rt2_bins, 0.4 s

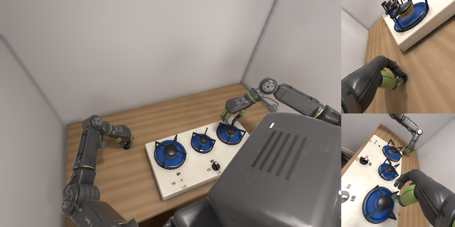R 402 -291 180, 0 0 -100, 26 97 0, 20, tips 15 29 124, 24 64 125, 7 64 125, -10 40 66, -21 39 59. L 548 202 27, 0 1 -100, -1 100 1, 7, tips 15 -37 124, 24 -60 125, 7 -59 126, -10 -40 62, -21 -40 56. Base. Camera 35 184 799, 61 -27 -74, -37 -93 3

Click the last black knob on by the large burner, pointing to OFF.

0 128 128 128 128 128 128 202 128 128 128 128 128 128 128 128 128 128 128 128 128 128 128 117 120 175 128 128 128 255 128 128 128 128 128 128 128 128 128 128 128 126 128 128 126 128 128 128
